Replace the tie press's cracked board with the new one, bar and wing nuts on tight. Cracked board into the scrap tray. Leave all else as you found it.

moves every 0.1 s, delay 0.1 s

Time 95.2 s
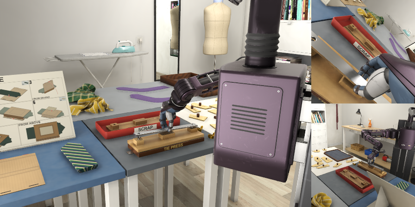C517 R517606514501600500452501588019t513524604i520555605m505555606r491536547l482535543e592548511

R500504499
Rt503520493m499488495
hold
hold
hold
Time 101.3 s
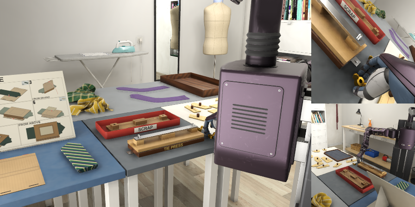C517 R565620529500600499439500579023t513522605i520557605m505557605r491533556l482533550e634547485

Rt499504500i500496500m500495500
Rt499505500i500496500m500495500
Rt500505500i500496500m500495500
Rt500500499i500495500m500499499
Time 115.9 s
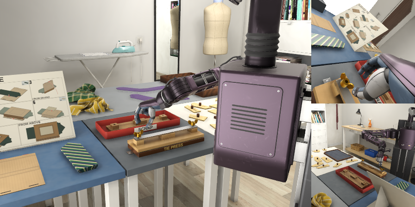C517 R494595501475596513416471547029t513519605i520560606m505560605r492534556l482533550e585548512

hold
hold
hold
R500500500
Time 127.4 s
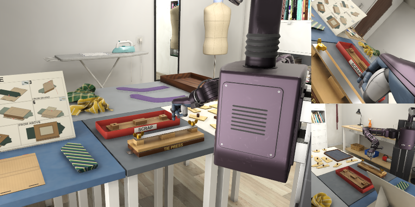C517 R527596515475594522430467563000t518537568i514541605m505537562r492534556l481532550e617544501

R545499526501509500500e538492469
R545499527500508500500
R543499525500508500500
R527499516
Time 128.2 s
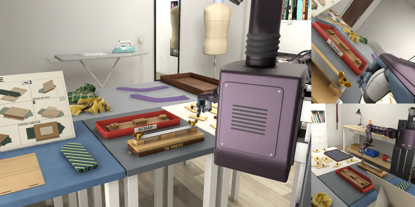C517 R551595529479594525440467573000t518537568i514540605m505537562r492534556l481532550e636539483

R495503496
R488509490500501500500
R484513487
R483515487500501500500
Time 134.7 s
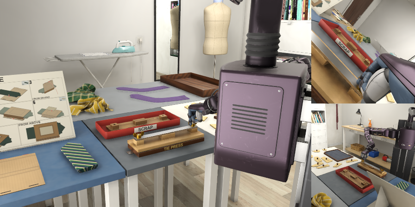C517 R542605525479594526441467573000t518537568i515538604m505537562r492534556l481532550e628546492

R494500507i499506503
R495501506i498509504
Ri498511505
hold
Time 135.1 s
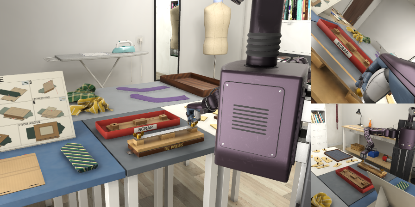C517 R540605528479594526441467573000t518537568i516530600m505537562r492534556l481532550e626546494

Ri497513505
Ri497515505
Ri497517506
Ri497519506
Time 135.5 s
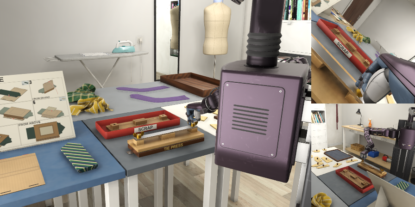C517 R540605528479594526441467573000t518536568i516531601m505537562r492534556l481532550e626546494

R496501505i496520506
Ri496521506
Ri496522506
Ri496523506
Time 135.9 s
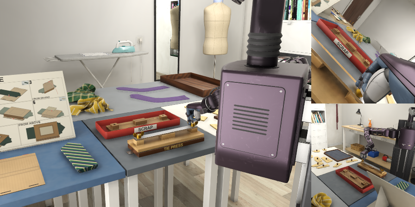C517 R540605528479594525441467574000t518536568i516531601m505537562r492534556l481532550e626546494

Ri496524506
Ri496525506
R497500503i495526506
R501499497i495528506
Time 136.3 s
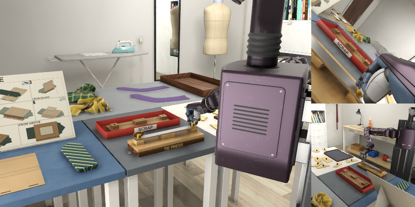C517 R540605528479594525441467574000t518536568i516532601m505537562r492534556l481532550e626546494

R505497491i495528506
R505493490
R504488494i497522502
R504477500i497519501
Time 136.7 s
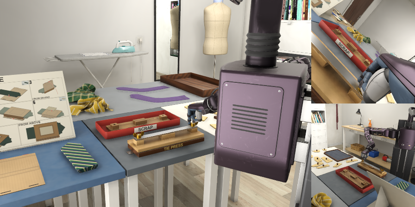C517 R542604525479594525441467573000t518537568i513546606m505537562r492534556l481532550e628546492

R505465506501499500500i498515501
R508458513500496500500i501493499
R511456519500495500500i502484498e514486483
R513455522500494500500i502485497
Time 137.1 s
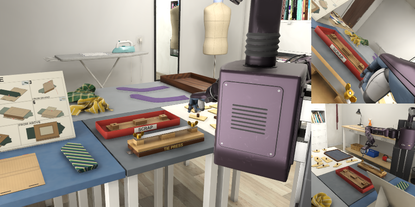C517 R544592527478594525439467572000t518537568i512557608m505537562r492534556l481532550e633543487

R512457521500495500500i501491498
R507472513500496500500i501495499
hold
hold
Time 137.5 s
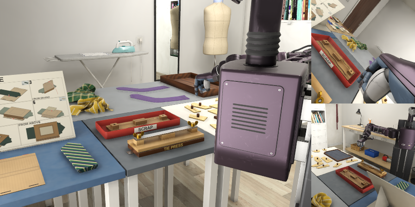C517 R549576535477594523434467568000t518537568i514542605m505537562r492534556l481532550e636535482

R499500499
hold
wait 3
R498501500
hold
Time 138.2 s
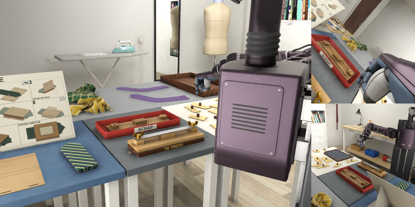C517 R549575535476594523434467567000t518537568i515539604m505537562r492534556l481532550e636535482

hold
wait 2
Rt500501505i499508502m500500503r500500501
Rt498494523i498520504m500501517r500499511l500499504
Rt496475535i501539502m499518535r498510534l500501522
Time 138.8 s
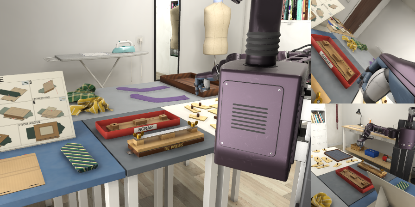C517 R549575535476594523434467567000t518537569i515540605m505537563r492534556l481532550e636535482

Rt496455529i503538500m498546538r497536544l498521538
Rt497460514i504531496m499545524r496556532l494551531
Rt499475501m500531507r499542513l495552513
Rt499490498m500516500r501523500l499531498
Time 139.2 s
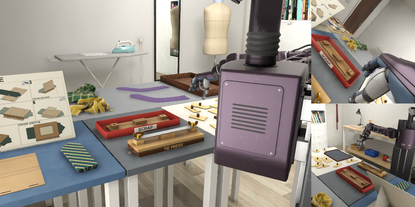C517 R549575535476594523434467567065t513499605i516581607m503574606r489565602l478553590e636535482

Rm500508499r501509498l500511496
Rr501505499l500506497
hold
hold
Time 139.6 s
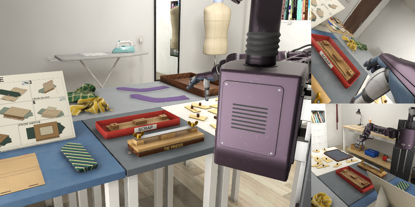C517 R549575535476594523434467567081t512490603i517589604m503589605r489589602l476586587e636535482

hold
hold
hold
hold
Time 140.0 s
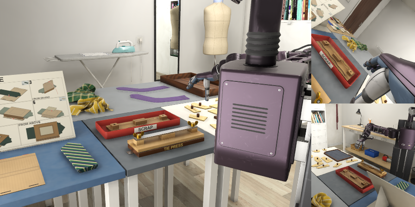C517 R549575535476594523434467567081t512489603i517589604m503590605r490590602l476588586e636535482

hold
hold
hold
hold
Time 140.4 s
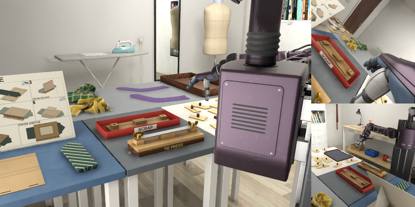C517 R549575535476594523434467567081t512489603i517589604m503590605r490590602l476588586e636535482

done
